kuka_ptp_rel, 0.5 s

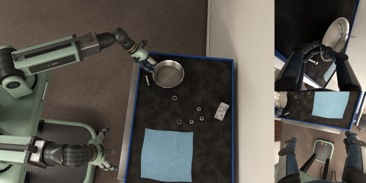R joints 4 117 23 20 -100 81, 514 -116 223, 29 32 -90, 24 -93 -26, 126, tips 0 -75 146, 12 74 147, -12 74 147. L joints 27 86 64 38 -58 121, 643 330 36, 66 -24 -71, 67 -24 71, 0, tips 0 6 145, 12 -7 146, -12 -7 146. Torso joints 694. Camera 682 -357 1368, -7 39 -92, 99 12 -3

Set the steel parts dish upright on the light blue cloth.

L: PTP_REL {A1 -0.01, A2 0.66, A3 -1.1, A4 -0.26, A5 -0.51, A6 0.49}
